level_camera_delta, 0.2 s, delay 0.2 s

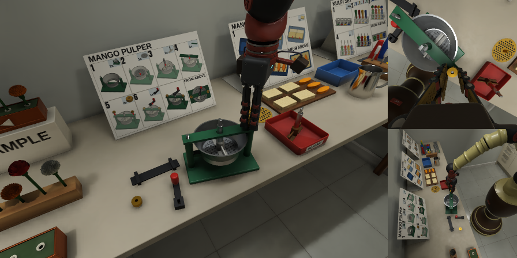R 129 352 436, 0 100 1, 49 -1 87, 25. Base. Camera 506, -5 65 75, 100 7 0

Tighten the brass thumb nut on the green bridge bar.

R500501499500611501495 B500500500
